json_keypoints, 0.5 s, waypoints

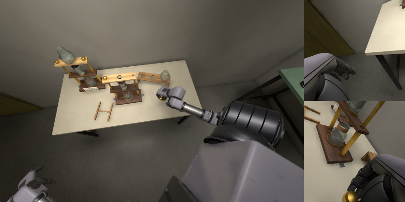R 350 -381 145, 0 -1 -100, 100 -8 0, 17, tips 14 29 124, 22 62 126, 5 60 125, -11 54 122, -30 56 109. L 592 425 195, 0 0 -100, -100 0 0, 96, tips 15 12 123, 26 -105 124, 5 -106 125, -16 -106 122, -40 -102 103. Base. Camera 195 -47 932, 23 -32 -92, -81 -59 0
{"right": {"points": [350.2, -380.5, 265.4, 331.5, -379.6, 145.4, 368.8, -382.7, 145.4], "thumb": [13.7, 28.6, 124.3], "index": [21.8, 61.9, 125.9], "middle": [5.0, 60.1, 125.3], "ring": [-11.4, 54.2, 121.9], "little": [-29.9, 55.6, 109.3]}, "left": {"points": [592.4, 424.8, 314.7, 534.3, 424.8, 194.7, 650.3, 424.9, 194.7], "thumb": [15.0, 12.0, 123.1], "index": [25.9, -105.4, 124.4], "middle": [5.0, -106.2, 125.3], "ring": [-16.1, -106.3, 121.7], "little": [-39.7, -102.0, 103.2]}, "base": [0.0, 0.0, 0.000]}

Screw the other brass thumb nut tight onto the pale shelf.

{"right": {"points": [443.5, -352.0, 402.3, 433.3, -358.0, 282.4, 453.2, -346.4, 282.3], "thumb": [16.9, 50.4, 117.4], "index": [20.8, 47.0, 120.9], "middle": [5.0, 53.3, 122.5], "ring": [-11.0, 54.8, 121.9], "little": [-30.0, 56.2, 109.3]}, "left": {"points": [592.5, 424.7, 314.7, 534.5, 424.7, 194.7, 650.5, 424.7, 194.7]}, "base": [0.1, 0.3, 0.000]}
